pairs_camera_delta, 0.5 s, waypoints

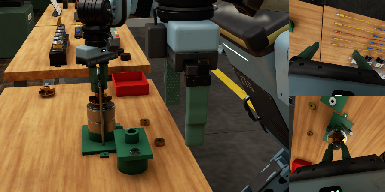R -126 -28 1019, 1 93 37, -66 29 -70, 25. L 48 22 459, 1 93 37, 13 36 -92, 110. Base. Camera 516, -1 -93 -37

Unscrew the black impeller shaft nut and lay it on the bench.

R: position x=+0 y=+0 z=-3 rotation rx=-1.4 ry=-63.4 rz=-25.3 grip=-6 | L: position x=+0 y=+0 z=+0 | base forward=+0 left=+0 turn_left=+0.0
